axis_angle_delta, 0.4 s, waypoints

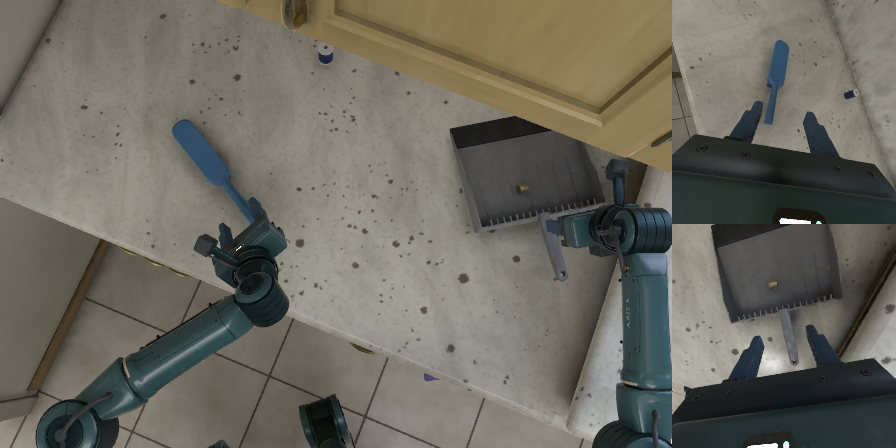R 347 -679 155, 25 -4 -97, -19 -98 -1, 60. L 567 -169 156, 74 -2 -67, 24 -92 30, 58. Camera 323 -230 1149, 17 -8 -98, -39 -92 1

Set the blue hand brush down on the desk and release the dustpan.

done
